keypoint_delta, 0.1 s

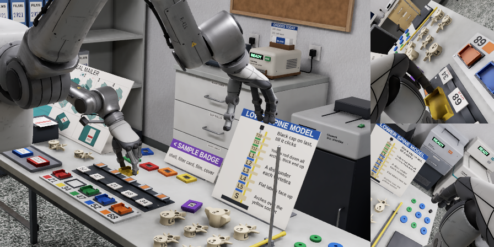R 153 381 1308, 0 100 0, 77 0 64, 104, tips 9 -10 133, 25 112 135, 7 113 135, -11 113 131. L -144 692 1774, 14 98 12, -68 1 73, 31, tips 13 -16 134, 16 -79 135, 7 -48 68, -11 -47 60. Base. Camera 782, 1 29 96, 100 -5 0

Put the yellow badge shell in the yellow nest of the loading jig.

R500500500 L450501515507501489487501511t501484497i502515497m500501500r500501500 B500500500
